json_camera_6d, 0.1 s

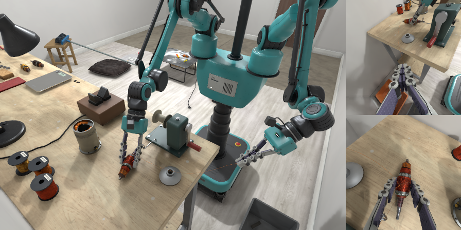R -160 166 750, -17 98 8, -96 -18 21, 38. L 227 153 670, -75 58 31, -16 -62 77, 0. Camera 1514, 1 -78 -63
{"right": {"position": [-0.160, 0.166, 0.750], "rotation": [-0.220, 0.046, -0.974, -0.961, -0.179, 0.209], "gripper": 0.038}, "left": {"position": [0.227, 0.153, 0.670], "rotation": [-0.637, -0.532, -0.558, -0.159, -0.617, 0.771], "gripper": 0.000}}

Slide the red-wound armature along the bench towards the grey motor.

{"right": {"position": [-0.166, 0.167, 0.754], "rotation": [-0.223, 0.075, -0.972, -0.961, -0.182, 0.206], "gripper": 0.027}, "left": {"position": [0.221, 0.168, 0.687], "rotation": [-0.631, -0.533, -0.564, -0.159, -0.622, 0.766], "gripper": 0.000}}
